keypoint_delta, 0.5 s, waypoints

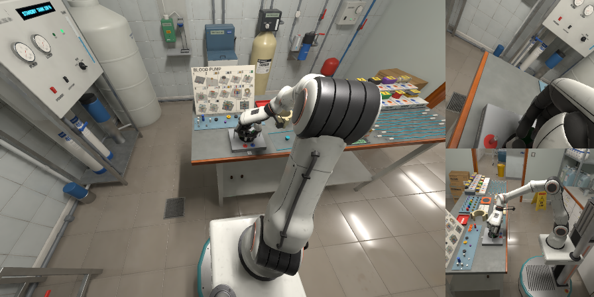R 130 601 581, -4 100 4, -97 -5 23, 0, tips 24 53 155, 26 79 158, 9 62 105, -14 57 94, -30 56 85. Base. Camera 671, 0 77 64, 100 0 0

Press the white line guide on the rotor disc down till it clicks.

R499511496t504526484i505476484m500500493r500500494l501501494 B500500500
